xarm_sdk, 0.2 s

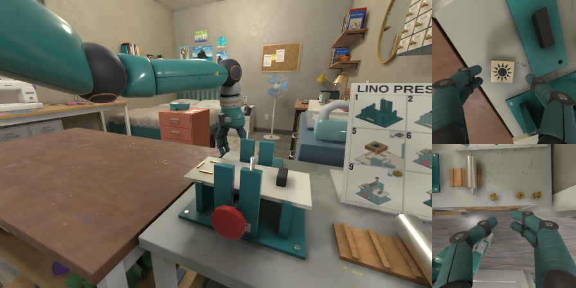R 418 -202 217, 38 16 -91, 39 -92 1, 22, tips 0 -20 146, 12 19 146, -12 19 147. L 587 411 58, 13 -2 -99, -11 -99 1, 76, tips 0 47 146, 12 -46 147, -12 -46 147. Base. Head 46 19. Camera 173 67 268, 66 68 -32, 72 -70 0
right.set_servo_cartesian([418.1, -202.3, 217.3, 179.7, -24.6, 23.3])
right.set_gripper_position(149)
right.move_thumb(0.0, -20.2, 145.6)
right.move_index(11.5, 19.0, 146.1)
right.move_middle(-11.5, 19.2, 146.8)
left.set_servo_cartesian([587.1, 411.3, 57.6, 179.4, -7.4, -6.5])
left.set_gripper_position(509)
left.move_thumb(0.0, 47.0, 145.8)
left.move_index(11.5, -45.8, 146.9)
left.move_middle(-11.5, -45.5, 146.7)
base.move(0.0, 0.0, 0.0)
head.move(45.8, 18.7)

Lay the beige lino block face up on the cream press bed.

right.set_servo_cartesian([417.5, -205.7, 217.8, 179.6, -24.4, 23.3])
right.set_gripper_position(150)
right.move_thumb(0.0, -19.6, 144.8)
right.move_index(11.5, 18.6, 146.1)
right.move_middle(-11.5, 18.9, 146.4)
left.set_servo_cartesian([587.3, 411.4, 57.5, 179.5, -7.4, -6.5])
left.set_gripper_position(513)
left.move_thumb(0.0, 47.2, 146.0)
left.move_index(11.5, -46.1, 147.0)
left.move_middle(-11.5, -45.9, 146.7)
base.move(0.1, 0.0, 0.0)
head.move(45.7, 18.7)
